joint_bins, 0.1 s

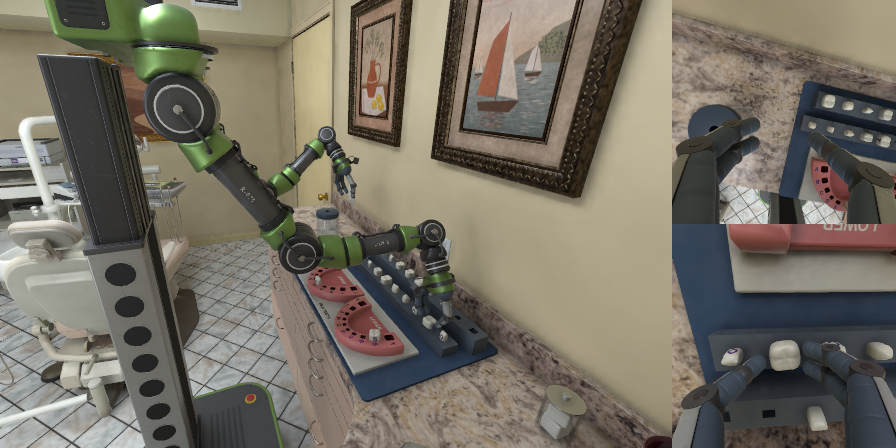R joints 9 27 69 -35 -88 -104, 633 -358 68, -1 7 -100, -8 99 7, 40, tips 0 -29 145, 12 28 147, -12 28 147. L joints 9 27 103 45 -108 107, 635 223 267, 26 0 -97, 13 -99 4, 52, tips 0 35 145, 12 -34 147, -12 -34 147. Torso joints 721. Base. Camera 108 -921 634, 35 86 -37, 93 -38 1

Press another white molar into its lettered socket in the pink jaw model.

128 128 127 128 128 128 62 128 129 128 128 127 128 128 127 128 128 128 128 128 128 128 106 128 128 128 128 128 128 128 128 128 128 128 128 128
